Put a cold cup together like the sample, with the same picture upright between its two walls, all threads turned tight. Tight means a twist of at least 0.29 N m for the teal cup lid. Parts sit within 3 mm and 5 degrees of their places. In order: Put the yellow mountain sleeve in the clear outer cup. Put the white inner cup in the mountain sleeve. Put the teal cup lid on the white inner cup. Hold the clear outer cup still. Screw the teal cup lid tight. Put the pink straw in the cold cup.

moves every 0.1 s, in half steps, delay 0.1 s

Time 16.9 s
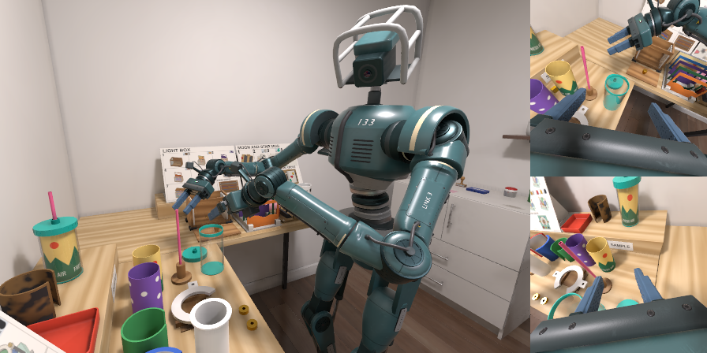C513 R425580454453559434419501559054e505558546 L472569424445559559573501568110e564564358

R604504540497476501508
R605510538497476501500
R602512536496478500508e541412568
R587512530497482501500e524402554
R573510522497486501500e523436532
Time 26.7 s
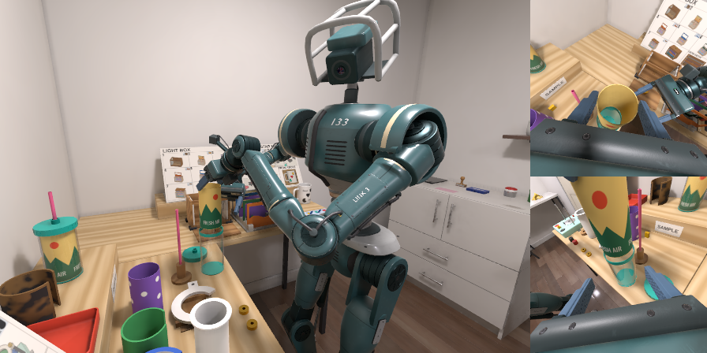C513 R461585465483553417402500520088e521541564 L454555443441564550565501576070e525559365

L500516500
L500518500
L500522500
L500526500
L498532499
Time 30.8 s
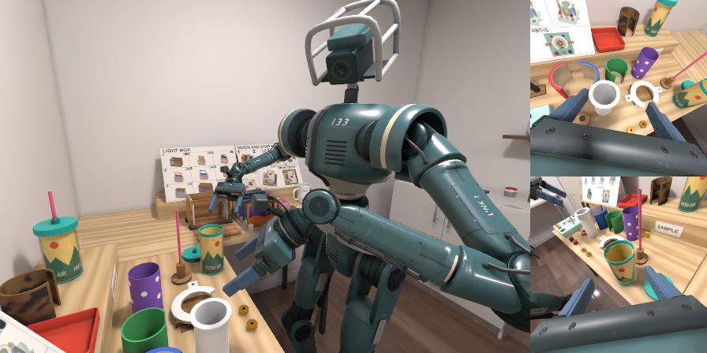C513 R461585465483553417402500520088e521541564 L484575357426567503504500600101e592556326

L486522487
L490514501
hold
hold
hold
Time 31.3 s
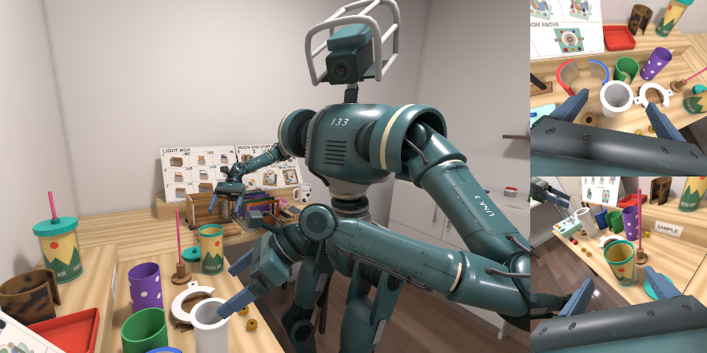C513 R461585465483553417402500520088e521541564 L482580352426567500501500600101e592557326

L495508501
L486516501500498500497
L478528501
L472536500497500501497
L472538500
L475534499500500500497
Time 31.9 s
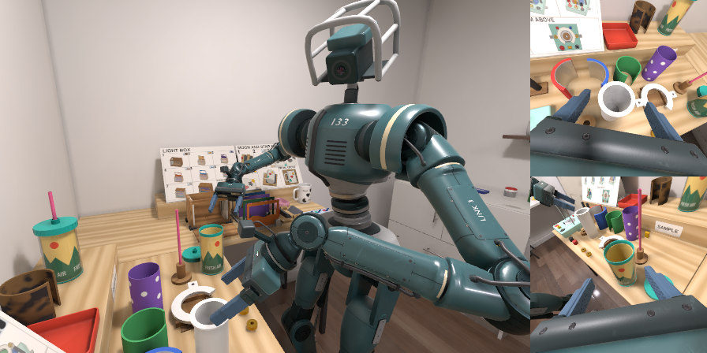C513 R461585465483553417402500520088e521541564 L478586352426567500500501600095e589561329

L481526501
L486518501
L493510500
hold
hold
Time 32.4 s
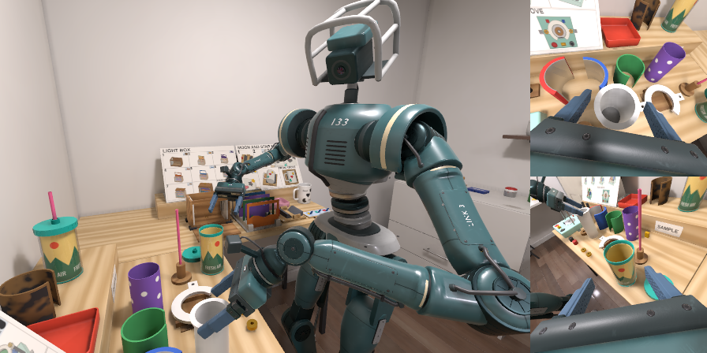C513 R461585465483553417402500520088e521541564 L473592352426567500500501600092e585565331

L500500500500500500497
hold
L500500500500500500497
hold
L500500500500500500497
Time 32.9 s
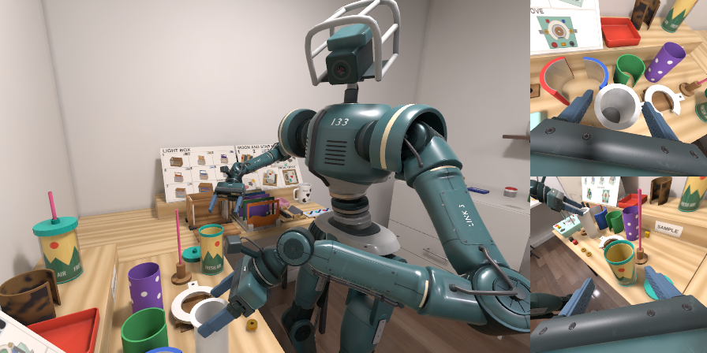C513 R461585465483553417402500520088e521541564 L473592352426567500500501600086e585565331

hold
L500500500500500500497
hold
L500500500500500500497
hold
L500500500500500500497
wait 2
L500486500
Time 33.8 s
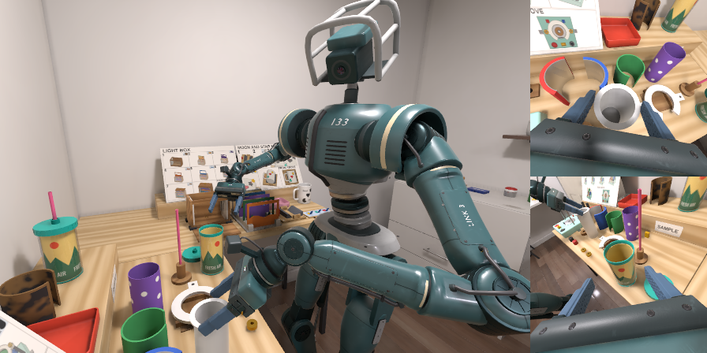C513 R461585465483553417402500520088e521541564 L473592352426567500500501600079e585565331

L500470500
L500442500
L500418500
L500400500
L499396502e467464474
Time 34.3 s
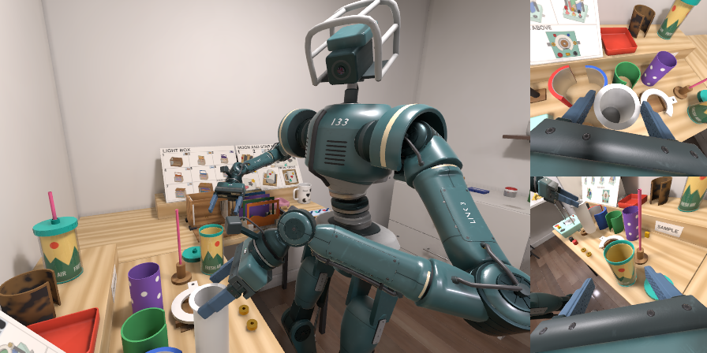C513 R461585465483553417402500520088e521541564 L473583352426567500500501600079e583561329

L499392506500502500500
L497396517500504500500
L491410543500508500500
L484430572500514500500
L479458592500518500500
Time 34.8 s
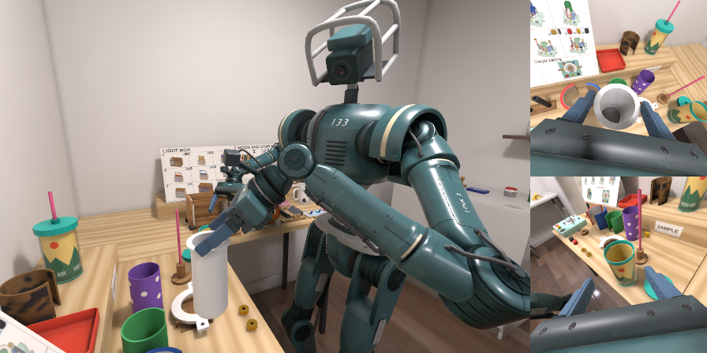C513 R461585465483553417402500520088e521542564 L472553357426567502503501600079e570553324

L477480602500520500500
L477494607500520500500
L476498609500520500500
L476498609500522500500
L477498610502522501500
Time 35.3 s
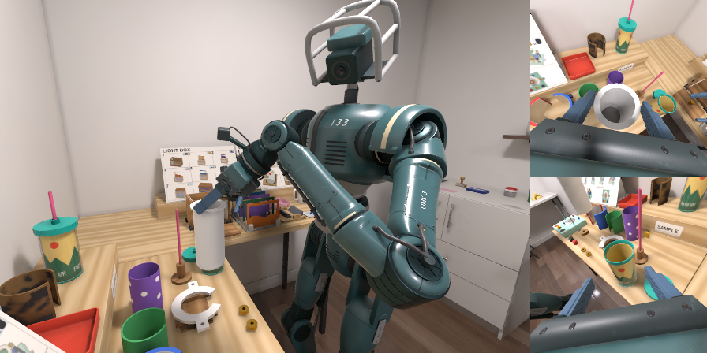C513 R461585465483553417402500520088e521541564 L467547382428568514519501598079e549553333

L478498608501520503500
L478498608500522500500
L477498610500522500500
L477498610502522501500
L478498608502520501500
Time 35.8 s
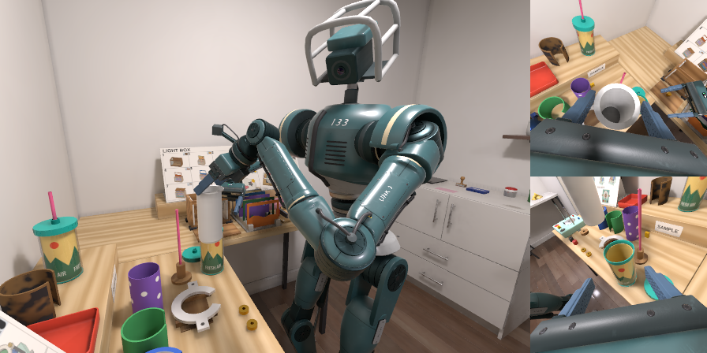C513 R461585465483553417402500520088e521541564 L459547415433568529541501591079e531553347

L481500604500520500500
L481502596500518500500
L484508579502516501500
L490518545502510501500
L496524514
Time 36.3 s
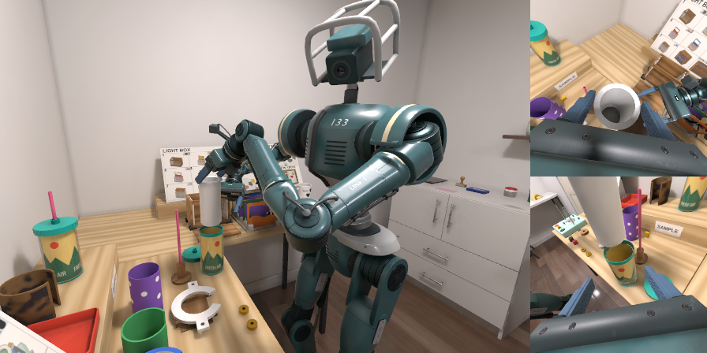C513 R461585465483553417402500520088e521541564 L454548442439568541556501583079e520550363

L500516500
hold
hold
L498506499
L498514499498500499500
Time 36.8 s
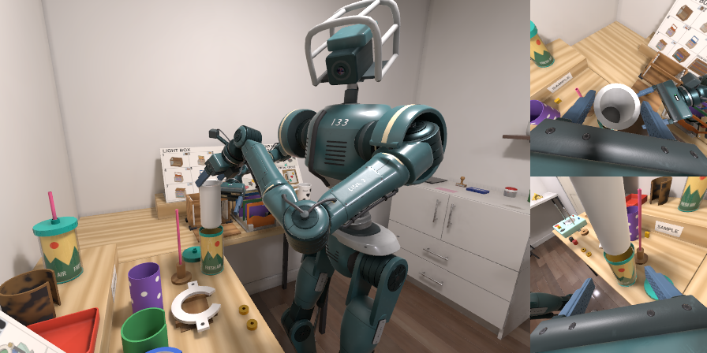C513 R461585465483553417402500520088e521542564 L453551444439567542557500582079e520551364

L501516498
L501514498
L500516500
L500520500
L500522500
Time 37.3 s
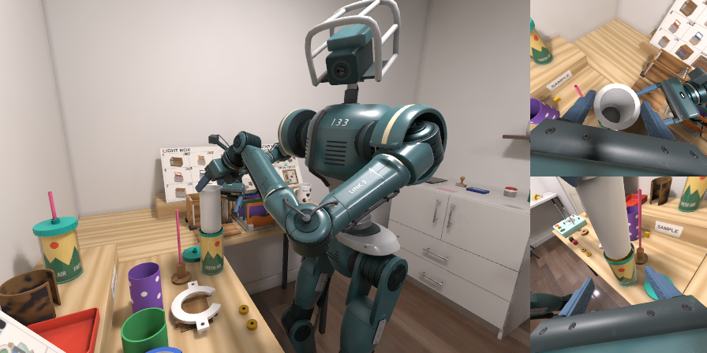C513 R461585465483553417402500520088e521542564 L453556443440568542557501582079e521553364

L500524500
L500524500
L502526501e512518503
L500538500
L500550500
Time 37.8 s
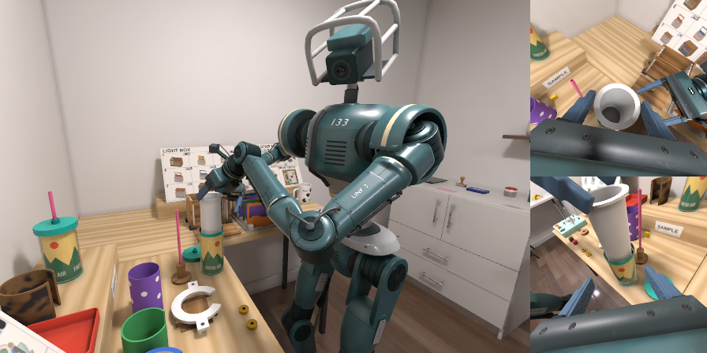C513 R461585465483553417402501520088e521541564 L453562443440568542558501582079e524557364

L500558500
L500560500
L500560500
L500562500
L498556499
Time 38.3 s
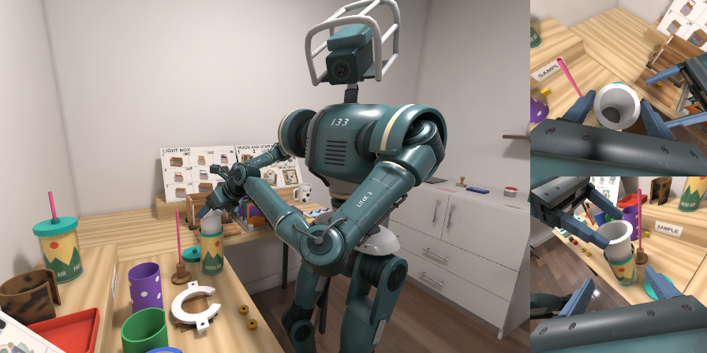C513 R461585465483553417402500520088e521541564 L453579443440568542558501582079e529564364

L500548500
L501538498
L501524498
hold
L500502500500500500515
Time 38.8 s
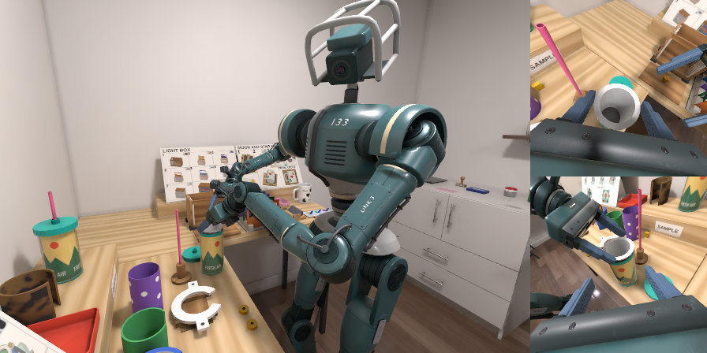C513 R461585465483553417402500520088e521541564 L453590443440568542558501582079e534568364

hold
hold
hold
hold
hold
R489506498505498499500 L506490497
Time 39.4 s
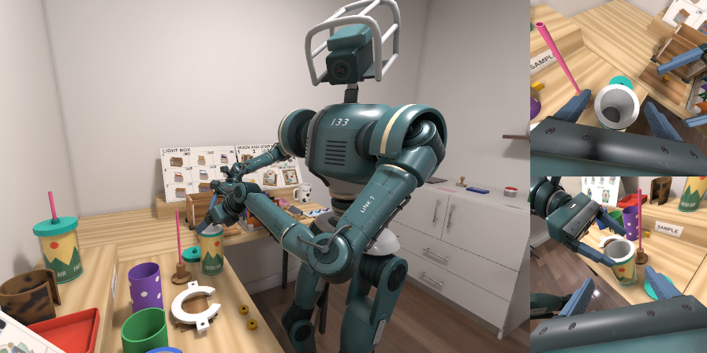C513 R461585465483553417402500520088e521541564 L453589443440568542558501582094e534568364

R478514499513496501504 L514480492500500500503
R461526496522492501500 L527474478506502506500
R450532494528490500505 L538478467510506511506
R453526498526492499500 L535492467512506514500
R463520504522496499500e439468481 L526508476512506514500
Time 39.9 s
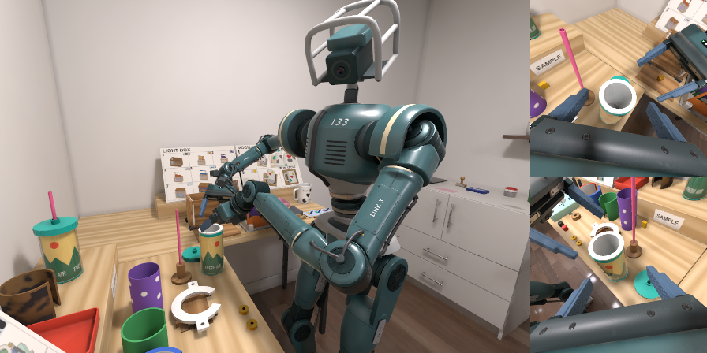C513 R454590464488564425401498515095e504532563 L459585439438564545559501581103e539569358

R471518506519496499500e473518482 L522516483512506514500
R470518503520496502500e487552479 L523518481511506516505
R463524499525494501500e481570468 L531522472516508521500
R459528499531490499505 L535524465519508523500
R460526497533490499500 L529520471517506519500
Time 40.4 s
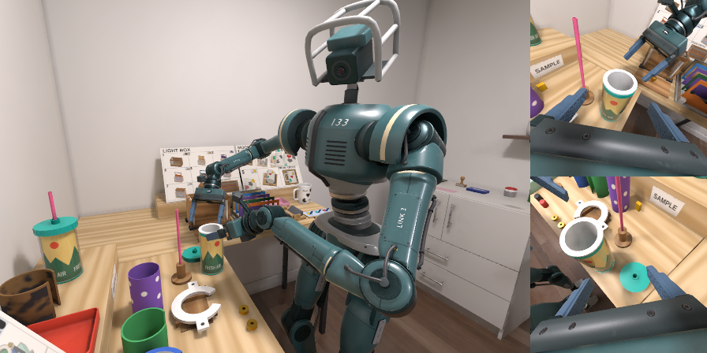C513 R443597464492581441400496507095e494538556 L467589431432545558565501576108e555573348

R466524499535490500504 L520514482511504513500
R472520500534490501500 L510508492
R478516501534490501500
R486514501533490499500
R490512501533490499505
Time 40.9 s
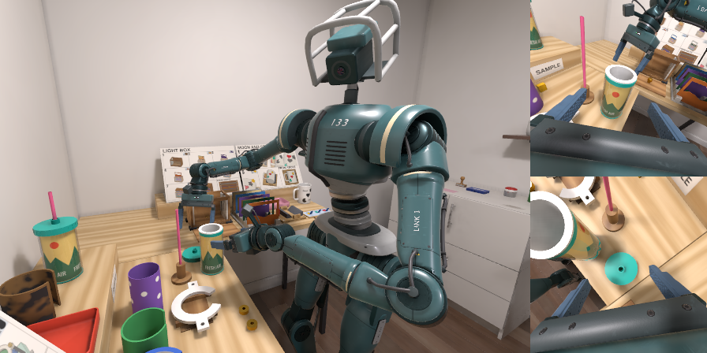C513 R435603464497595469400495496103e484550542 L471592428430535562566501575108e564573343

R493510500535488500500
R495508501533490499500
R496506500526492499500
R496504500519494499500
R498502499509496501500
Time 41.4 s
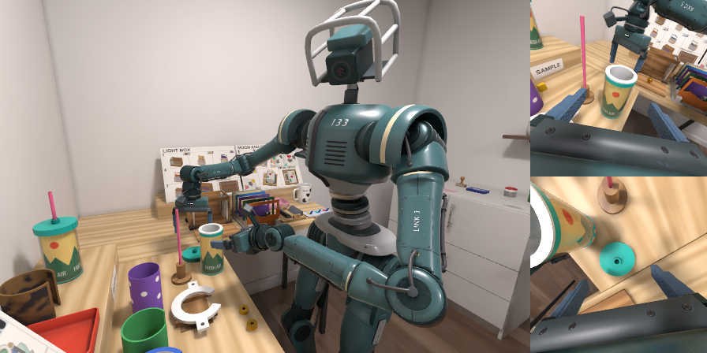C513 R433605464499600497401499486108e475553530 L470592428430535562566501575108e564573343

hold
R502500501500500500500
hold
R500502500 L499502502
R501512498 L493504508503500502500
R502524497 L485510514504502505500e496512519
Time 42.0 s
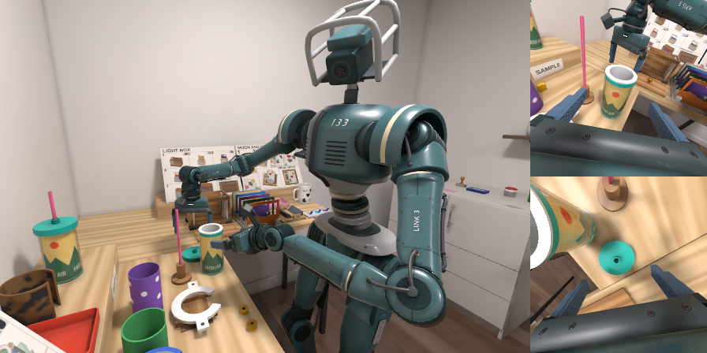C513 R433605464499600500401499485108e474554528 L470592428430535562566501575108e564573343

R503540495 L472518523507502509500e491522534
R503556495500498500500 L463522532508500510500
R501564494 L464522534508498510500
R503564495500498500497 L465520533508500510500
R502554497 L467518529506500506500
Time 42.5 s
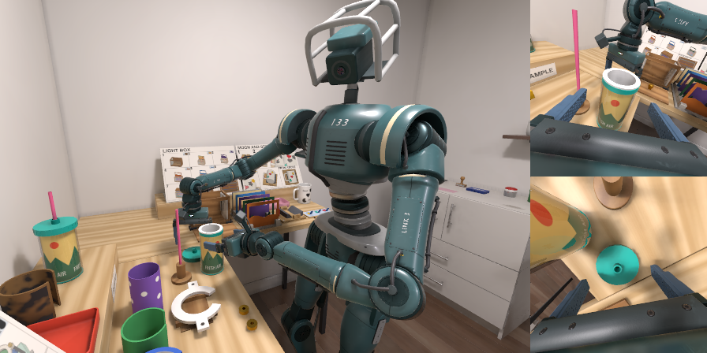C513 R434617463499600500401499484108e476558526 L463596435428526564567501574108e560577352

R501540498 L469512526502500504494
R501530498 L473510526502500501500
R500520500 L475506523500500500493
R500508500 L480504518
R500502500 L485504514
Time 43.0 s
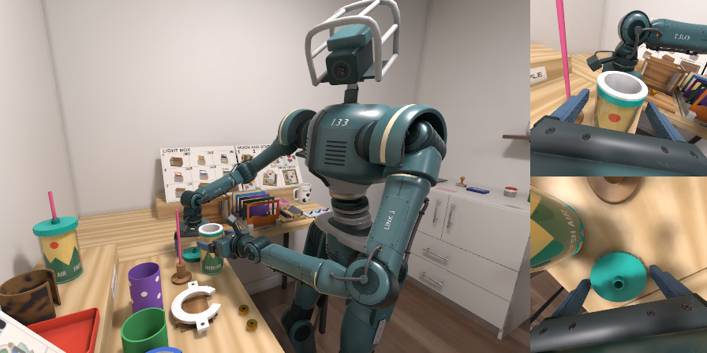C513 R434628462499600500401499483105e477561524 L455600442428522566567501574099e552578359

L491504507
hold
hold
R500500500500500500460 L500500500500498500460
R500500500500500500460 L500500500500498500460
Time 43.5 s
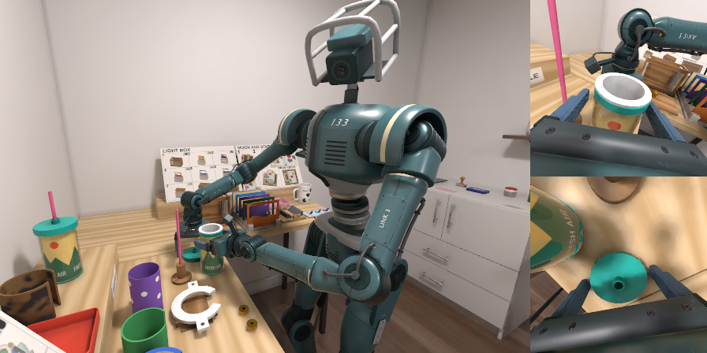C513 R434628462499600500401499483105e477561524 L453601444428522566567501574099e550578361

R500500500500500500460 L502500501500500500460
R500500500500500500460 L500500500500500500460
R500500500500500500490 L500500500500500500460
R500500500500500500490 L500500500500500500490
R500500500500500500490 L500500500500500500490
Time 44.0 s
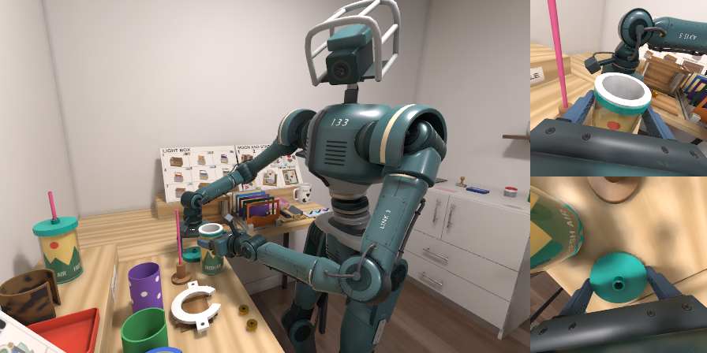C513 R434628462499600500401499483089e477561524 L453601444427522565567501574080e550578361

L500500500500500500490
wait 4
R500486500
R500468500
R498440499
R500416500
R500402500
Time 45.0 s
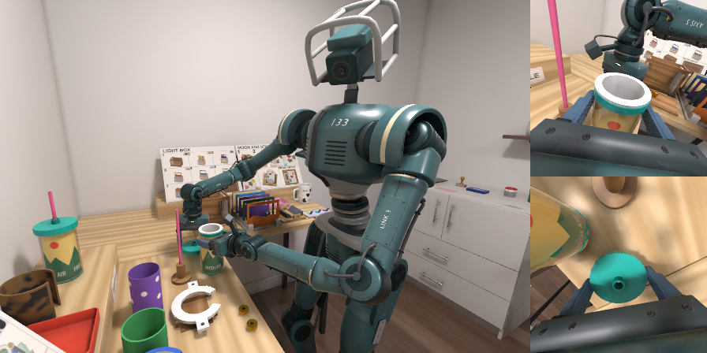C513 R434619462499600500401499483089e476559525 L453601444427522565567501574079e550578361

R500396500e486472508
R501392498500496500500e485474503
R505392496500488500500
R511408490501466498500e473460498
R516426484501442498500e469444501
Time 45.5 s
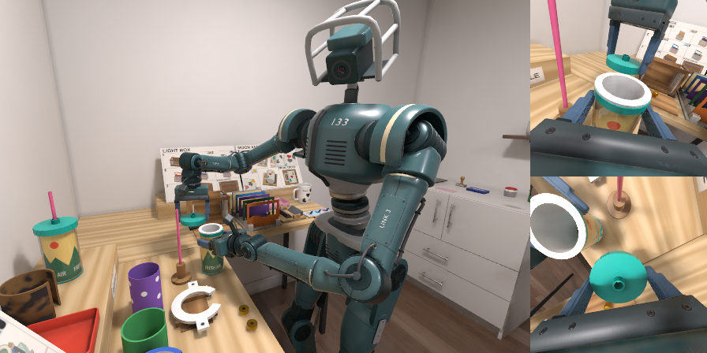C513 R435590462498600499403498476089e472550527 L453601444427522565567501574079e550578361

R521458480501424498500e477452500
R525482477499414497500
R526498476499410497500
R524500475500408500500
R526500476500408500500
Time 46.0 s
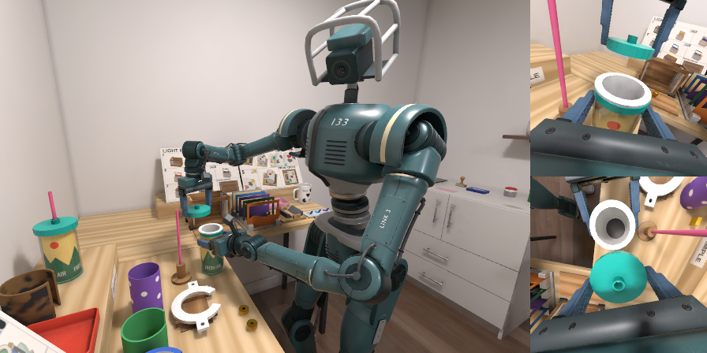C513 R441582456500600500446500416088e467541526 L453601444427522565567501574079e550578361

R526498476500408500500
R526498476498408499500
R526498476498408499500
R526500476500408500500
R524500475500408500500
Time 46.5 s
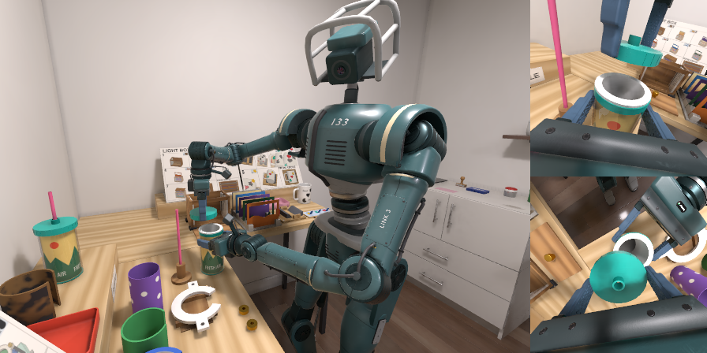C513 R448582449499600500530500405088e465540523 L453601444427522565567501574079e550578361

R524498475500410500500
R525500477500414500500
R521504480500424500500
R516510484500440500500e491486492
R510518492500466500500e495486501
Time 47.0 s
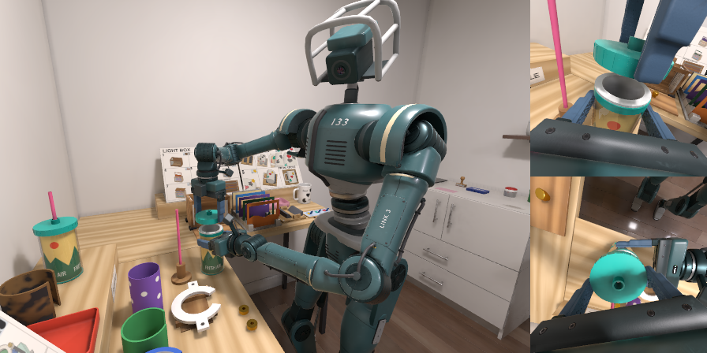C513 R454582443499600500589501454088e462540518 L453601444427522565567501574079e550578361

R504522498498486499500
R500516500
hold
R500502500
hold
hold
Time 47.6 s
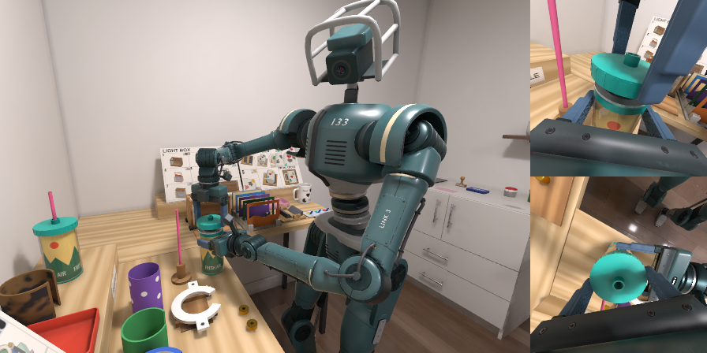C513 R455586443500600499593500464089e462539518 L453601444427522565567501574079e550578361

hold
R500506500502500501500
R501512498
R503516499
R500514500
R499514502
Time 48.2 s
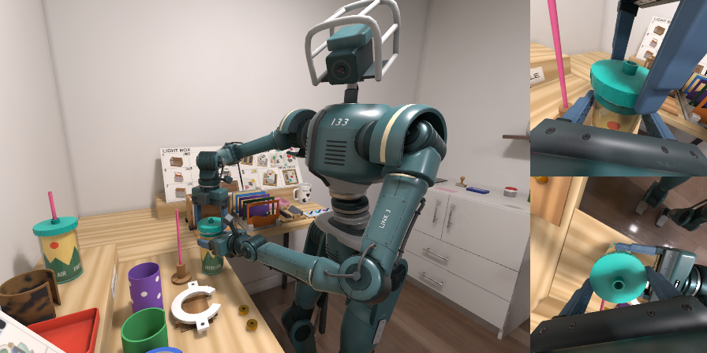C513 R455589442499600500593501464089e462539518 L453601444427522565567501574079e550578361

R500512500
R500510500
R500508500500504500500
R500504500500520500500
R500504500500540500500
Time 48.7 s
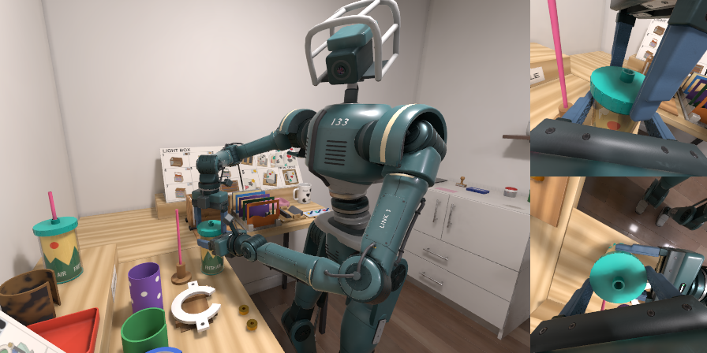C513 R455591442499600500593501463089e462540518 L453601444427522565567501574079e550578361

R500504500500568500500
R500504500500592500500
R500504500500602500500
R500504500500606500500
R500504500500604500500
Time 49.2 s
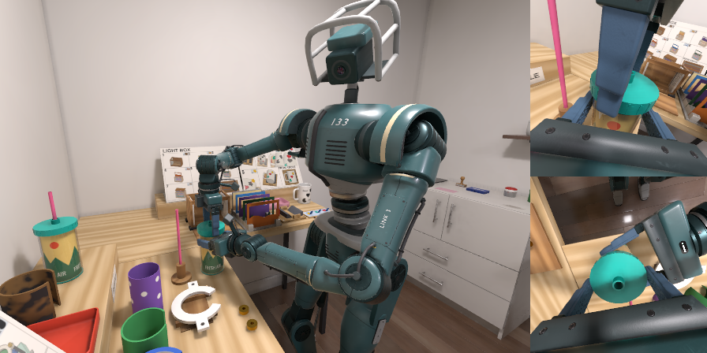C513 R455592443499600500542500409089e463543518 L453601444427522565567501574079e550578361

R500504500500606500500
R501504498500604500500
R501504498500604500500e510524494
R501504498500604500500
R500504500500606500500
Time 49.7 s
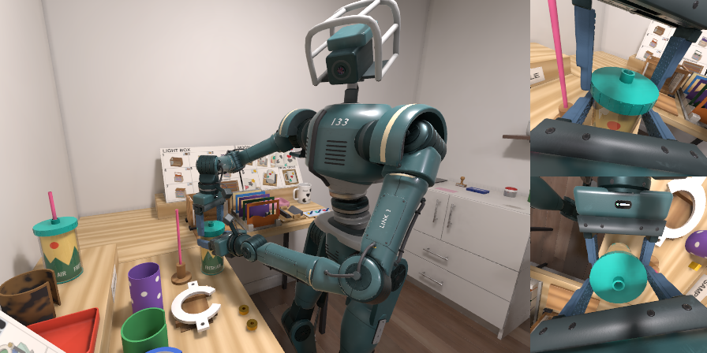C513 R455592442499600500448499415089e465547517 L453601444427522565567501574079e550578361

R500504500498604499500
R501504498498604499500e503506499
R501504498500606500500
R501504498500604500500
R500504500500604500500e501500503
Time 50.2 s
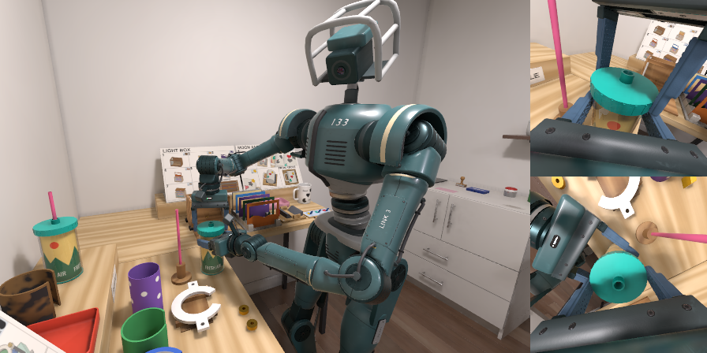C513 R455592443499600499400499495089e467551517 L453601444427522565567501574079e550578361

R502504501498604499500
R500504500498604499500e503504502
R500504500500604500500e499498502
R500504500500604500500
R500504500500604500500e502502501
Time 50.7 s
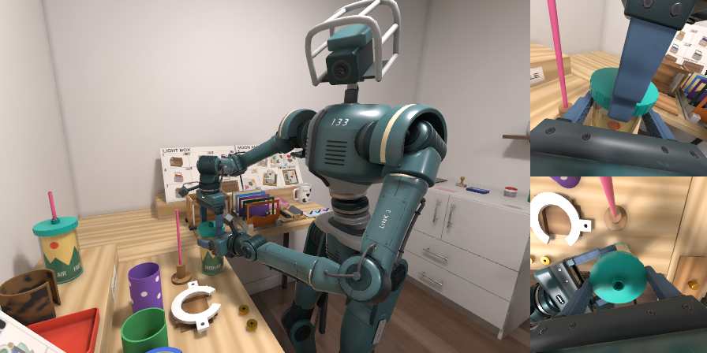C513 R455592443499600499439500579089e467551517 L453601444427522565567501574079e550578361

R500504500500606500500e500498500
R500504500498606499500
R500504500500604500500e500500500
R500504500500604500500
R500504500498604499500e499498502
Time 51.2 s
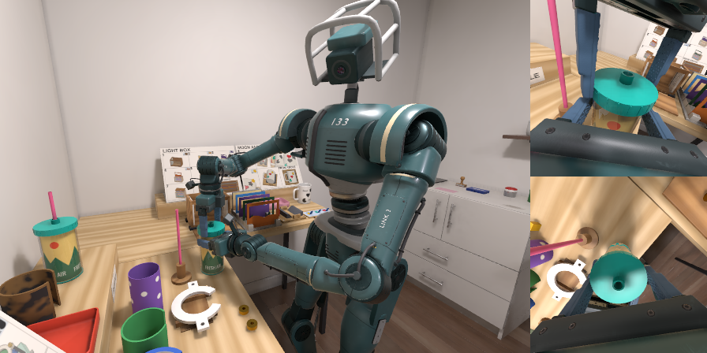C513 R455592442499600500531501595089e467551516 L453601444427522565567501574079e550578362

R500504500500606500500e497496501
R500504500500604500500
R500504500499596502500
R500504500499562502500
R500504500500524500500
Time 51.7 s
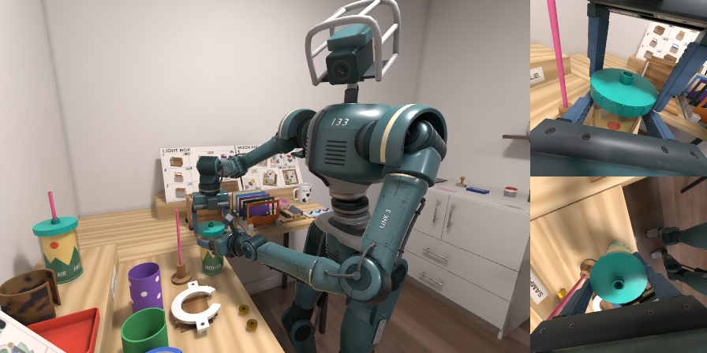C513 R455592442499600500594501534089e468553516 L453601444427522565567501574079e550578362

hold
hold
R500504500500500500512
hold
hold
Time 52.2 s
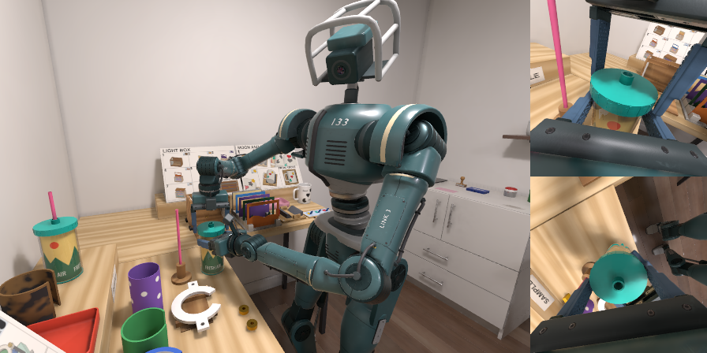C513 R455593442499600500596501529097e468553515 L453601444427522565567501574079e550578361

hold
R500498500499494502500
R500498500499460502500
R500496500500422500500
R501498498500406500500
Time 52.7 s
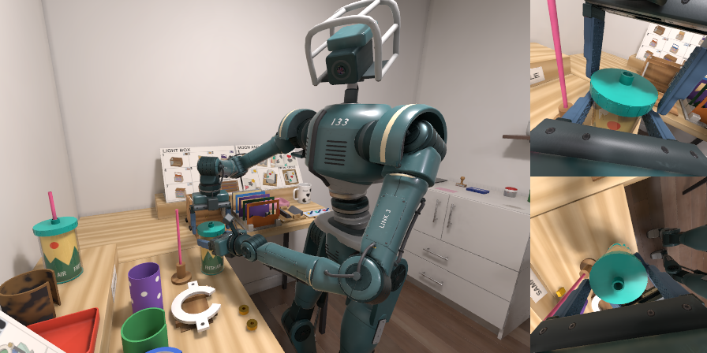C513 R455593442498600499591502541100e468553516 L453601444427522565567501574079e550578361

R501500498500404500500
R500500500500400500500
R499500502500400500500
R500500500500400500500
R500500500500402500500
